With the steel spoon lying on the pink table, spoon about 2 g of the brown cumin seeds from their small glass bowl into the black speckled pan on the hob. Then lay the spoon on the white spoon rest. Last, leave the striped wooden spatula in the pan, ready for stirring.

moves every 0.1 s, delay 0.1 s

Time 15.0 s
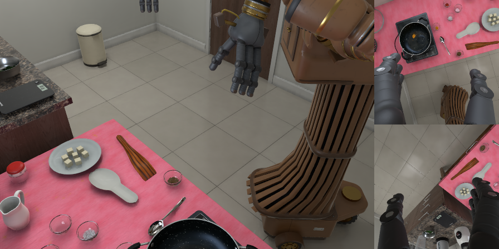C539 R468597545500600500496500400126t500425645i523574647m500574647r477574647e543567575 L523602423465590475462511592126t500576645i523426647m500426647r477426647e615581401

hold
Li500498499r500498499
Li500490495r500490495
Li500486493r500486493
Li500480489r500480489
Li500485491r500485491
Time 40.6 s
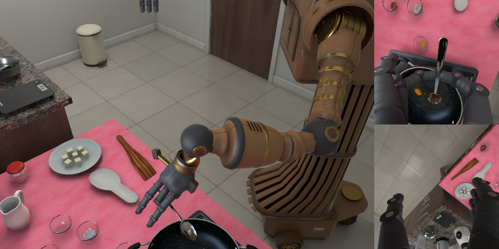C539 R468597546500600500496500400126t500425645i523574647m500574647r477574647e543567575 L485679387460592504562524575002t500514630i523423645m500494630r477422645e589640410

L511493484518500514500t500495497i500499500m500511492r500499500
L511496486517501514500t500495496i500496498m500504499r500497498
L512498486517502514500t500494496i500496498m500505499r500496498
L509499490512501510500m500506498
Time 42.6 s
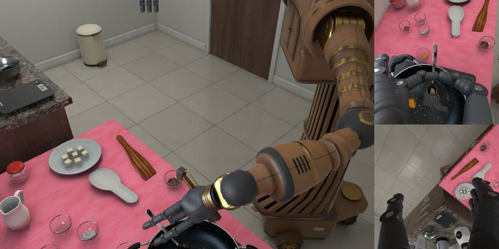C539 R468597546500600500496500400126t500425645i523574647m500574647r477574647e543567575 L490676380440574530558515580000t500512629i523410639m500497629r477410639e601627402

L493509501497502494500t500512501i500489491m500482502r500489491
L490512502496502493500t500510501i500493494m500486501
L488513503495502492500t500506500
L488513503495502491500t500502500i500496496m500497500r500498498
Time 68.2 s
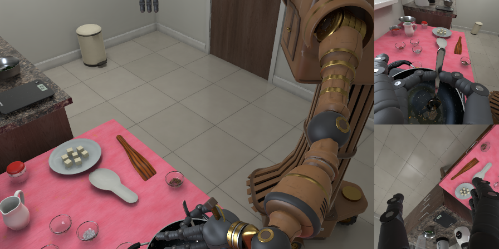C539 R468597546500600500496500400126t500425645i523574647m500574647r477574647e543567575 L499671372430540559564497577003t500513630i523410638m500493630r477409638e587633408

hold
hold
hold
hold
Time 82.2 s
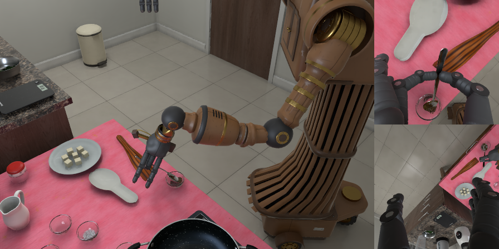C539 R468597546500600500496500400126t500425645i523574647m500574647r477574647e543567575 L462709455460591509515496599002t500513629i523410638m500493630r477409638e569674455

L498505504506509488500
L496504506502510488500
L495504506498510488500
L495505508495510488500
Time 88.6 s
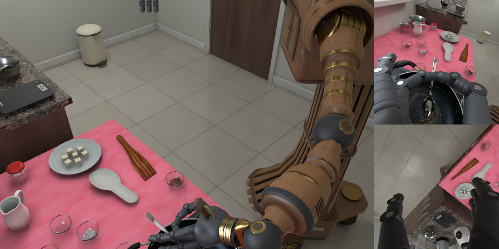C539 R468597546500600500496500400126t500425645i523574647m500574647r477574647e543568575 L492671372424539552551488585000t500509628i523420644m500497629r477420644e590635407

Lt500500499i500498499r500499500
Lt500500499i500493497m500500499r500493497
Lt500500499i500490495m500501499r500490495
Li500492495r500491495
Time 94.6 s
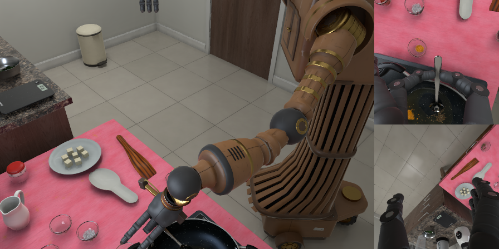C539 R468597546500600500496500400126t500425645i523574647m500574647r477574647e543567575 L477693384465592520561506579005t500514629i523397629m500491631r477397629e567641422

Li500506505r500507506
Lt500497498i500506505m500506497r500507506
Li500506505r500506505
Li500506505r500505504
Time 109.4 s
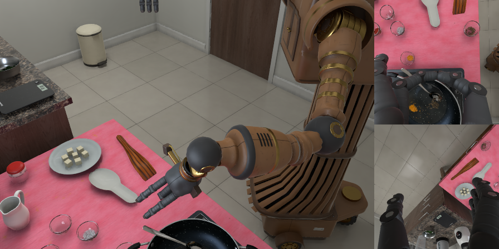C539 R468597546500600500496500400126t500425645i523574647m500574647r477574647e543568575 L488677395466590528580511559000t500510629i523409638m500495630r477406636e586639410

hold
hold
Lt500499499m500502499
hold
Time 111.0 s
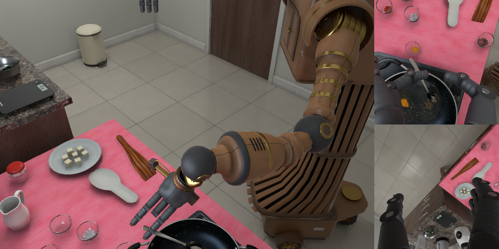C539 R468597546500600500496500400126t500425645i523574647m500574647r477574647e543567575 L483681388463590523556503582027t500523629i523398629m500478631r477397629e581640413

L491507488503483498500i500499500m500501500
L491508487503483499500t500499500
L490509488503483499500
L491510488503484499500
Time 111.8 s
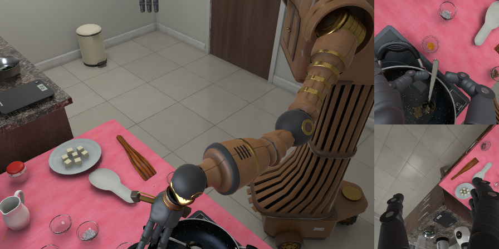C539 R468597546500600500496500400126t500425645i523574647m500574647r477574647e543567575 L474690378457589513511491599026t500523629i523397629m500479631r477397629e568640420

L496510501
L496508502
L497505501
L499502500
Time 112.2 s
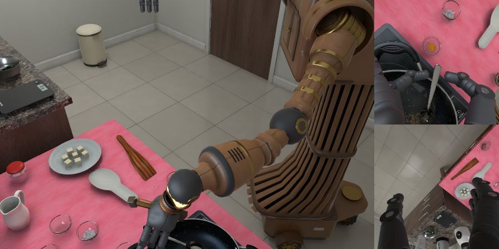C539 R468597546500600500496500400126t500425645i523574647m500574647r477574647e543567575 L472693378457589512510491599026t500523629i523397629m500479631r477397629e567640422

hold
hold
hold
L500500500t500496500m500504500
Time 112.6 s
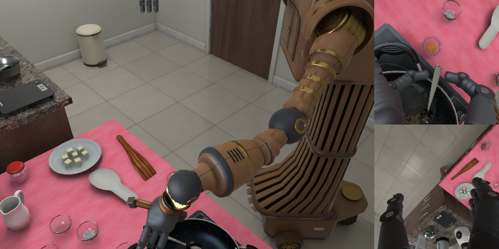C539 R468597546500600500496500400126t500425645i523574647m500574647r477574647e543567575 L472694378457590512510492599026t500523629i523397629m500479631r477397629e566640422

Lm500505500
Lt500496500m500505500
Lt500496500m500505500
Lm500505500
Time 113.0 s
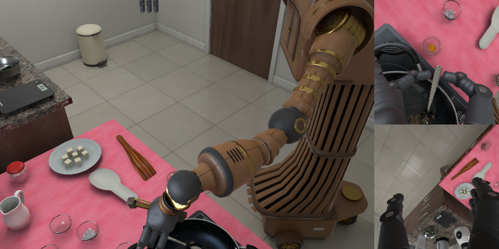C539 R468597546500600500496500400126t500425645i523574647m500574647r477574647e543567575 L472694378457590512510492599016t500519629i523397629m500484631r477397629e566640422

Lt500497500m500505500
Lt500496500m500505500
Lm500505500
Lt500496499m500505500
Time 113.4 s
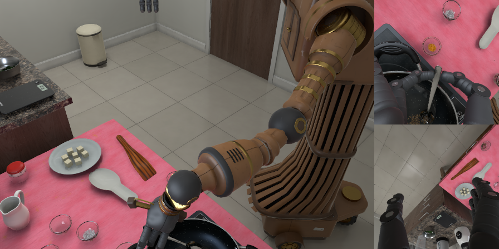C539 R468597546500600500496500400126t500425645i523574647m500574647r477574647e543567575 L472694378457590512510492599008t500515630i523397629m500490631r477397629e566640422

Lt500500499m500502499
Lt500498498i500502502m500504497r500503502
Lt500498498i500505504m500505496r500506505
Lt500496498i500506505m500506496r500506505
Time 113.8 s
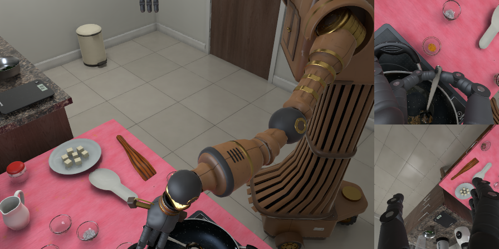C539 R468597546500600500496500400126t500425645i523574647m500574647r477574647e543567575 L472694378457590512510492599006t500515629i523398630m500491631r477399631e566640422

Li500506505m500506497r500506505
Lt500497499i500506505r500506505
Li500506505r500507505
Li500503502
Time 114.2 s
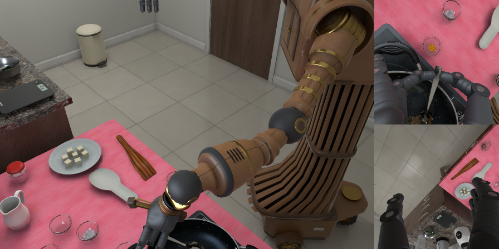C539 R468597546500600500496500400126t500425645i523574647m500574647r477574647e543567575 L472694378457589512510492599005t500514628i523406637m500491631r477407637e566640422

hold
Lm500506496r500502501
Li500502501r500503501
Li500504502r500503501
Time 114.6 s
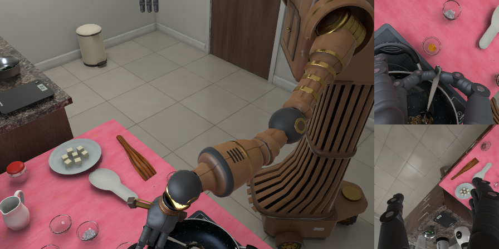C539 R468597546500600500496500400126t500425645i523574647m500574647r477574647e543567575 L472694378457589512510492599005t500514628i523408637m500491631r477411640e566640422

Li500504502r500503502
Li500504502
Li500503502
hold
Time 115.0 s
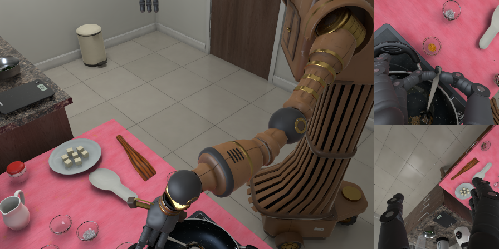C539 R468597546500600500496500400126t500425645i523574647m500574647r477574647e543567575 L472694378457589512510492599005t500514628i523413640m500491631r477414642e566640422

hold
hold
L501498500500500501500
L502496500500501503500
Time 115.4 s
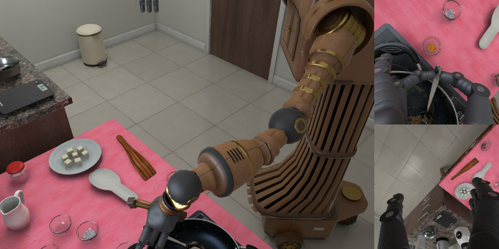C539 R468597546500600500496500400126t500425645i523574647m500574647r477574647e543567575 L472694378457589512510492599005t500514628i523414641m500491631r477415642e566640422

L504491499500502507500
L507486499500504511500
L510483500500505513500
L512481500500505514500
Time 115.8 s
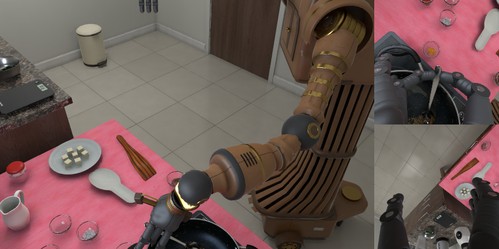C539 R468597546500600500496500400126t500425645i523574647m500574647r477574647e543567575 L474690378447584514515494599005t500514628i523414641m500491631r477415642e575643418

L513481501501506515500
L512482503501507515500t500498500m500507495
L512483503502507514500
L513483503503507514500
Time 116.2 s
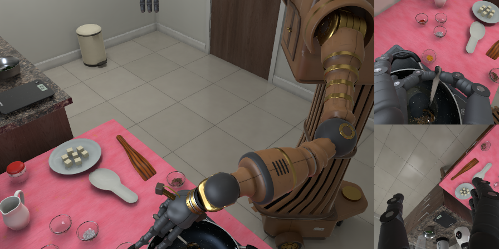C539 R468597546500600500496500400126t500425645i523574647m500574647r477574647e544567575 L479682378432570519525498597005t500514629i523414641m500491631r477415642e593639409

L514484501503506513500
L514486499503506512500
L514487498504506512500
L514488496504505512500
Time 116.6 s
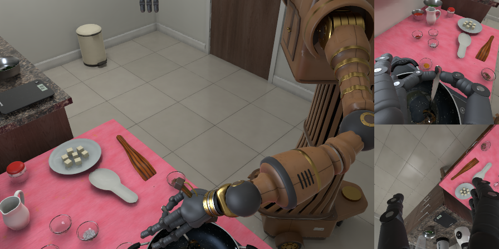C539 R468597546500600500496500400126t500425645i523574647m500574647r477574647e544567575 L485674379421553530535500594006t500514629i523414641m500491631r477415642e605626401

L513489496504505510500
L510491498503504508500
L506494499502502506500
hold
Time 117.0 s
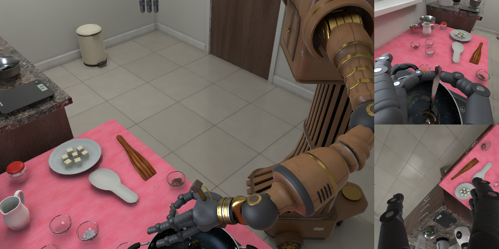C539 R468597546500600500496500400126t500425645i523574647m500574647r477574647e544567575 L489671378417542536540501592006t500514629i523414641m500491631r477415642e607620400

hold
hold
hold
hold
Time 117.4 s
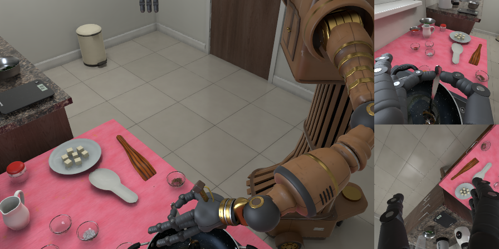C539 R468597546500600500496500400126t500425645i523574647m500574647r477574647e544567575 L489671378417541536540501592006t500514629i523414641m500491631r477415642e607620400

hold
hold
L501499500
R501499500
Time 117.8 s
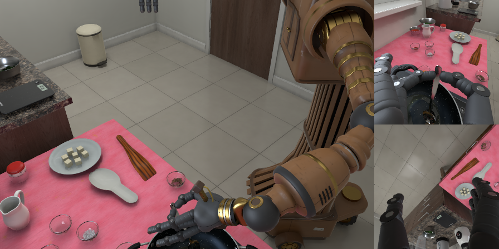C539 R468597546500600500496500400126t500425645i523574647m500574647r477574647e544566575 L489671378417541537540500591006t500514629i523414641m500491631r477415642e607620400

L501499500
R499501500
R499501500e501497500 L499500500
Re502495500
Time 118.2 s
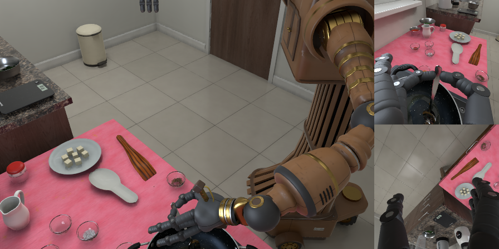C539 R468597546500600500496500400126t500425645i523574647m500574647r477574647e543569575 L489671378417541536540501592006t500514629i523414641m500491631r477415642e607620400

R502498500 L501499501499501499500
L499501504498503498500
L495503508495505496500
L491507512492506494500
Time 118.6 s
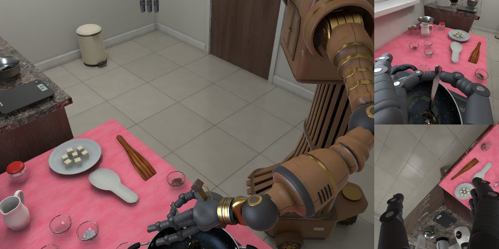C539 R468597545500600500496500400126t500425645i523574647m500574647r477574647e543567575 L488671379420545538544503590006t500514629i523414641m500491631r477415642e606624401

L490509514490508493500
L492510516488509492500
L495511516487509493500
L497512516487510494500
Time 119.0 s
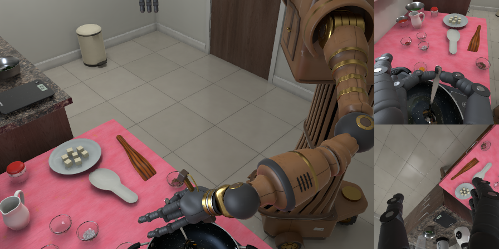C539 R468597545500600500496500400126t500425645i523574647m500574647r477574647e544567575 L485676385429558539554511583006t500514629i523414641m500491631r477415642e602631403

L499512516487510495500
L502513515486510497500
L504514515486511498500
L505515513488510498500
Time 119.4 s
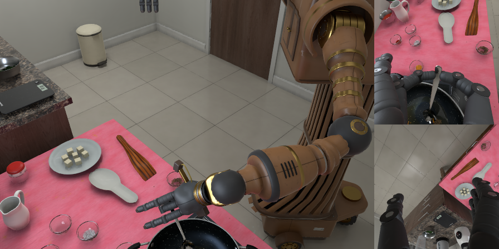C539 R468597546500600500496500400126t500425645i523574647m500574647r477574647e544566575 L485683393440571536569524568006t500514629i523414641m500491631r477415642e599635405

L505514511490508499500
L503512508492506499500
L502509504495503499500
L500506502497501499500
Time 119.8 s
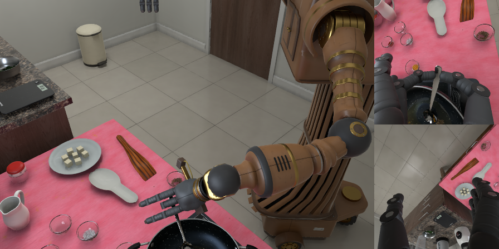C539 R468597546500600500496500400126t500425645i523574647m500574647r477574647e544566575 L487689396444576532575531558006t500514629i523414641m500491631r477415642e600637406

L500504501
hold
hold
hold
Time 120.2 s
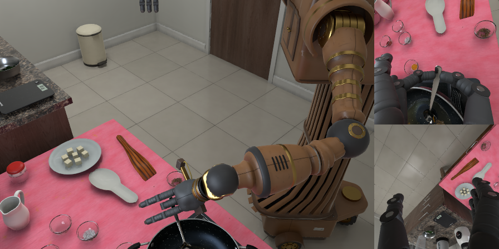C539 R468597546500600500496500400126t500425645i523574647m500574647r477574647e544566575 L487690396445577531576531558006t500514629i523414641m500491631r477415642e600638407

hold
hold
hold
hold
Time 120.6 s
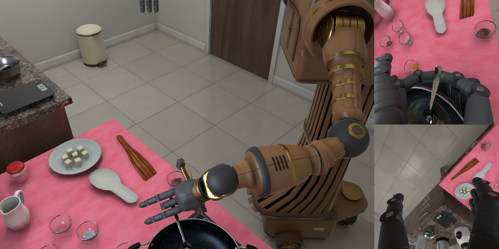C539 R468597546500600500496500400126t500425645i523574647m500574647r477574647e544566575 L487690396445577531576531558006t500514629i523414641m500491631r477415642e600638407

hold
hold
hold
hold
